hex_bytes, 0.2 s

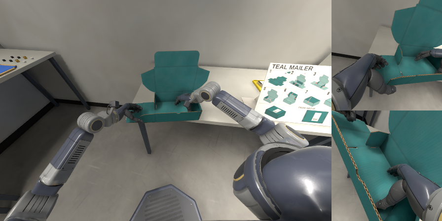R 105 500 462, -1 100 3, -60 -3 80, 96, tips 16 -11 123, 21 106 124, 4 107 125, -13 106 122, -28 105 102. L -139 462 386, 73 67 15, 21 0 -98, 73, tips 15 -3 125, 21 -90 126, 5 -91 125, -13 -91 121, -28 -93 108. Base. Camera 1295, 0 74 67, 100 0 0

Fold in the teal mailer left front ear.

80080080080080080016C80080080080080080080080080080080080080080080086E76487A8A48017723DB800800800800800800800800800800800800800800800800800800
